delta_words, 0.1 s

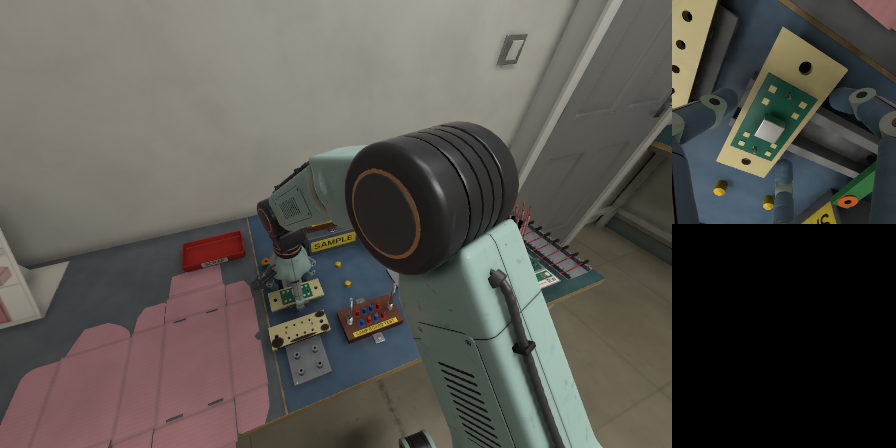R -105 581 403, -1 100 0, -35 -1 94, 86, tips 0 -51 147, 44 25 147, -44 26 147. Base. Camera 611, 0 66 75, 100 0 0

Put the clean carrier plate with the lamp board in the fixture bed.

R right 0 close 11t500511500i491495500m509495500 B500500500
